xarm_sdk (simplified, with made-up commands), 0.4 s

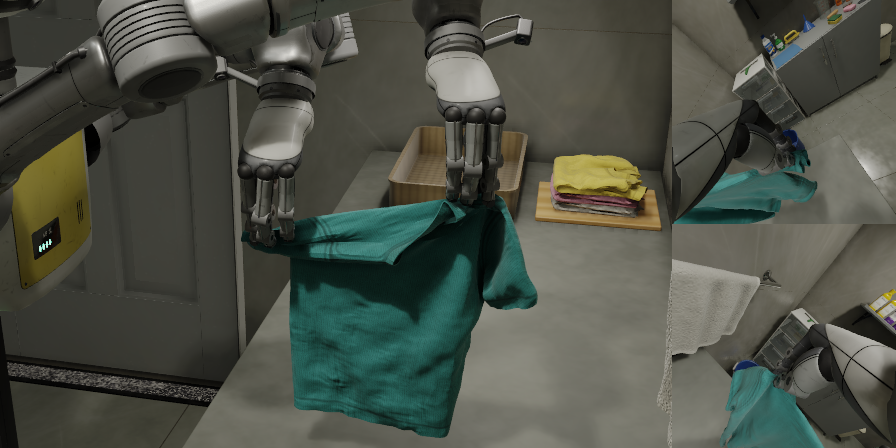R 739 -216 350, 4 -16 -99, 27 -95 16, 0, tips 17 43 134, 27 55 136, 4 54 136, -11 52 131. L 503 -217 283, 0 0 -100, -9 100 0, 0, tips 17 -40 135, 25 -54 136, 9 -55 138, -11 -51 131. Base. Camera 810 -1219 726, -20 90 -38, 98 22 0
right.set_servo_cartesian([739.5, -216.1, 350.5, 170.6, 0.1, 15.8])
right.set_gripper_position(0)
right.move_thumb(17.3, 43.5, 134.4)
right.move_index(26.5, 55.3, 136.1)
right.move_middle(4.3, 53.6, 135.6)
right.move_ring(-11.0, 51.7, 131.4)
left.set_servo_cartesian([503.3, -216.8, 283.0, 179.7, -0.1, -175.0])
left.set_gripper_position(0)
left.move_thumb(16.8, -40.3, 135.1)
left.move_index(25.4, -54.0, 135.7)
left.move_middle(9.5, -55.4, 137.6)
left.move_ring(-11.4, -51.4, 131.1)
base.move(0.0, 0.0, 0.0)

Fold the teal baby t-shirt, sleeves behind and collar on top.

right.set_servo_cartesian([738.6, -217.8, 361.8, 170.1, 0.2, 15.3])
right.move_thumb(21.7, 76.5, 118.2)
right.move_index(19.6, 33.9, 126.2)
right.move_middle(5.2, 43.5, 130.2)
left.set_servo_cartesian([502.4, -219.7, 293.9, 179.7, -0.2, -174.5])
left.move_thumb(21.7, -75.9, 118.9)
left.move_index(19.6, -34.5, 125.8)
left.move_middle(5.7, -41.1, 129.9)
left.move_ring(-11.4, -51.2, 131.0)
base.move(0.0, 0.2, 0.0)
